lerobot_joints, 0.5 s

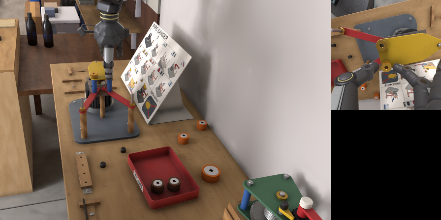R joints 12 25 5 109 -3 46 -42, 663 -87 1046, 0 0 -100, 80 59 0, 33, tips 0 -29 176, 30 123 158, 0 27 178, -30 123 158. Torso joints 538. Camera -220 -833 1572, 75 43 -51, 53 -84 7
{"j1.pos": 12.4, "j2.pos": 24.9, "j3.pos": 5.2, "j4.pos": 109.2, "j5.pos": -2.9, "j6.pos": 46.2, "j7.pos": -42.1, "grip.pos": 21, "thumb_x.pos": 0.0, "thumb_y.pos": -28.7, "thumb_z.pos": 175.9, "index_x.pos": 30.3, "index_y.pos": 123.3, "index_z.pos": 158.3, "middle_x.pos": 0.0, "middle_y.pos": 27.3, "middle_z.pos": 177.9, "ring_x.pos": -30.3, "ring_y.pos": 123.1, "ring_z.pos": 158.5, "t1.pos": 537.6}

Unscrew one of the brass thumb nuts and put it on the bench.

{"j1.pos": 2.3, "j2.pos": 24.8, "j3.pos": -7.1, "j4.pos": 109.3, "j5.pos": 3.8, "j6.pos": 45.9, "j7.pos": 5.5, "grip.pos": 21, "thumb_x.pos": 0.0, "thumb_y.pos": -28.6, "thumb_z.pos": 176.0, "index_x.pos": 30.3, "index_y.pos": 125.0, "index_z.pos": 157.3, "middle_x.pos": 0.0, "middle_y.pos": 26.7, "middle_z.pos": 177.8, "ring_x.pos": -30.3, "ring_y.pos": 125.3, "ring_z.pos": 156.3, "t1.pos": 537.6}
